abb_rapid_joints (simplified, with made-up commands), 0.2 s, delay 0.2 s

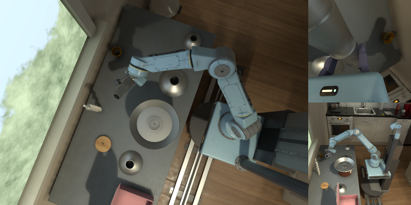R joints 37 46 55 83 -57 58 118, 696 -44 929, 35 10 -93, 89 -35 29, 49. Torso joints 411. Base. Camera 492 143 1950, 3 -10 -99, -94 -33 0
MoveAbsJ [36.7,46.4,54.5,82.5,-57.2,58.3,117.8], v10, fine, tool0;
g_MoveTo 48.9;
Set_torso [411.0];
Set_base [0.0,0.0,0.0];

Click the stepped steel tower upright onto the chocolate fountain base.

MoveAbsJ [49.6,42.2,70.0,92.6,-44.2,50.1,123.4], v400, fine, tool0;
g_MoveTo 39.5;
Set_base [0.1,0.2,0.0];
